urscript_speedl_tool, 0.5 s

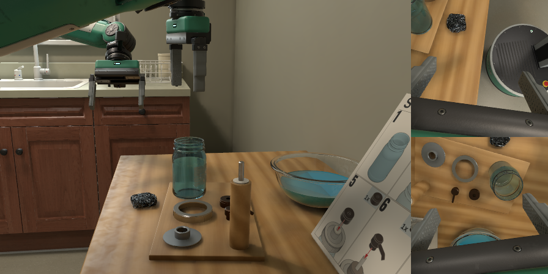R -36 71 743, 0 100 0, -41 0 91, 110. L -223 144 941, 7 77 -64, -99 0 -10, 110. Base. Camera 343, 0 24 97, 100 -1 0

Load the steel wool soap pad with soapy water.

speedl(in_tool([0.000, 0.001, 0.000, 0.00, 0.00, 0.00]), a=5) # right
rq_move(0) # right
speedl(in_tool([0.030, -0.071, 0.127, 0.94, 0.64, -0.76]), a=5) # left
rq_move(0) # left
set_base([0.000, 0.000, 0.000])
